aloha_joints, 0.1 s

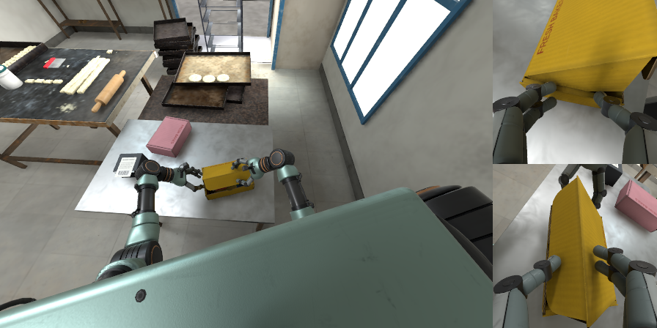R joints -7 -3 107 40 -81 -7, 445 -72 149, 29 66 -70, 93 -2 37, 44, tips 0 -28 144, 12 32 147, -12 35 147. L joints 15 2 70 45 -88 5, 495 100 84, 0 -67 -74, -99 -11 11, 50, tips 0 35 145, 12 -33 147, -12 -33 146. Torso joints 860. Base. Camera 113 -18 806, 49 -14 -86, -28 -96 0
[0.270, 0.043, 1.227, 0.782, -1.532, 0.095, 0.40, 0.000, 0.035, 0.145, 0.012, -0.033, 0.147, -0.012, -0.033, 0.146, -0.118, -0.044, 1.859, 0.689, -1.412, -0.127, 0.35, 0.000, -0.028, 0.144, 0.012, 0.032, 0.147, -0.012, 0.035, 0.147, 0.860, 0.000, 0.000, 0.000]

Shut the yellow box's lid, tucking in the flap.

[0.273, 0.038, 1.204, 0.767, -1.516, 0.084, 0.37, 0.000, 0.029, 0.145, 0.012, -0.036, 0.148, -0.012, -0.032, 0.146, -0.123, -0.041, 1.856, 0.699, -1.390, -0.145, 0.35, 0.000, -0.029, 0.145, 0.012, 0.032, 0.147, -0.012, 0.033, 0.147, 0.860, 0.000, 0.000, 0.000]
